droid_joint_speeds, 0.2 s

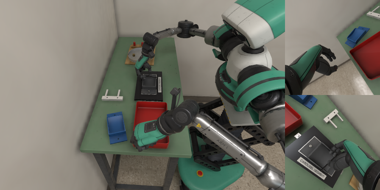R joints 87 51 -72 108 75 -89 46, 487 -160 74, -38 -4 -92, 91 15 -38, 20, tips 15 28 124, 24 65 125, 6 62 124, -10 41 66, -22 39 60. L joints 50 89 -25 125 77 -74 37, 465 332 168, 0 1 -100, -100 1 0, 21, tips 15 -29 124, 24 -65 125, 6 -64 125, -10 -40 66, -22 -39 60. Torso joints 211. Base. Camera 448 622 695, 6 -70 -71, -100 -7 -2

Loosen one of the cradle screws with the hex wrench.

[0.05, 0.04, -0.08, 0.43, -0.64, -0.39, 2.28, 0.76, 0.000, 0.000, 0.000, 0.000, 0.000, 0.000, -0.004, 0.008, 0.001, 0.000, 0.000, 0.000, 0.000, 0.000, 0.000, 0.03, -0.06, 0.02, -0.03, -0.01, -0.07, -0.02, 0.78, 0.000, 0.000, 0.000, 0.000, 0.000, 0.000, 0.000, 0.000, 0.000, 0.000, 0.000, 0.000, 0.000, 0.000, 0.000, -0.009, 0.000, 0.000, 0.00]
